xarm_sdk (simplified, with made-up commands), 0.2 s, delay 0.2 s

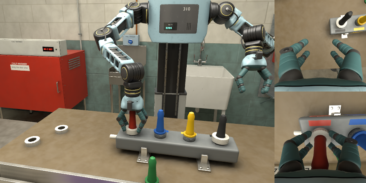R 538 -202 103, 0 0 -100, 15 99 0, 40, tips 18 -28 130, 19 28 131, -19 29 131, -19 -28 131. L 481 259 251, 42 -4 -90, -22 -97 -6, 60, tips 19 38 131, 19 -38 131, -19 -38 131, -19 38 131. Base. Camera 1263 -133 493, -95 -7 -32, -7 100 0
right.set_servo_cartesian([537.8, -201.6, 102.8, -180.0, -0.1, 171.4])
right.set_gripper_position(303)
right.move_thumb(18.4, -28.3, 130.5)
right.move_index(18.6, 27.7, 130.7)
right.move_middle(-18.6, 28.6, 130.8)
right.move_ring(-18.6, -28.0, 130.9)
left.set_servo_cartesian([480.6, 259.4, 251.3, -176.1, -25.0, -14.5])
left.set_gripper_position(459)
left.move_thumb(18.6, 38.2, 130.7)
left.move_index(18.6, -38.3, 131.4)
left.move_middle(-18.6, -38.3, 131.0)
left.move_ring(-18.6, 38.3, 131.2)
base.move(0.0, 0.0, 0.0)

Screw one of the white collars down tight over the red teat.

right.set_servo_cartesian([538.1, -201.5, 119.0, -179.9, -0.1, 170.1])
right.set_gripper_position(439)
right.move_thumb(18.4, -38.9, 130.5)
right.move_index(18.6, 39.5, 131.0)
right.move_middle(-18.6, 39.7, 130.9)
right.move_ring(-18.6, -39.5, 131.1)
left.set_servo_cartesian([480.6, 259.5, 251.3, -176.0, -25.0, -14.5])
left.set_gripper_position(457)
left.move_thumb(18.6, 38.0, 130.7)
left.move_index(18.6, -38.6, 131.3)
left.move_middle(-18.6, -39.2, 130.9)
left.move_ring(-18.6, 39.1, 130.9)
base.move(0.0, -0.1, 0.0)
